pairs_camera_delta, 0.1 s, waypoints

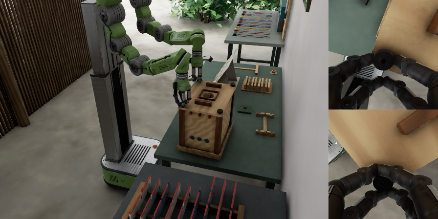R 94 -31 1497, 4 84 54, 56 43 -71, 0, tips 19 -10 146, 18 -2 144, -18 8 147, -18 1 144. L 194 -184 1727, 4 84 54, -4 54 -84, 22, tips 18 19 147, 18 -19 147, -18 -5 147, -18 6 147. Base. Camera 1085, -4 -84 -54

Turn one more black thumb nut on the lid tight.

R: position x=-3 y=+0 z=-2 rotation rx=+0.1 ry=+0.1 rz=+0.0 grip=+1 thumb thumb_x=-1 thumb_y=+6 thumb_z=-4 index index_x=+0 index_y=-3 index_z=-2 middle middle_x=+0 middle_y=-12 middle_z=-5 ring ring_x=+0 ring_y=+3 ring_z=-1 | L: position x=+0 y=+0 z=+0 rotation rx=+0.1 ry=+0.7 rz=+0.5 grip=-17 thumb thumb_x=+0 thumb_y=-37 thumb_z=-24 index index_x=+0 index_y=+50 index_z=-37 middle middle_x=+0 middle_y=+48 middle_z=-45 ring ring_x=+0 ring_y=-48 ring_z=-44 | base forward=+0 left=+0 turn_left=+0.0
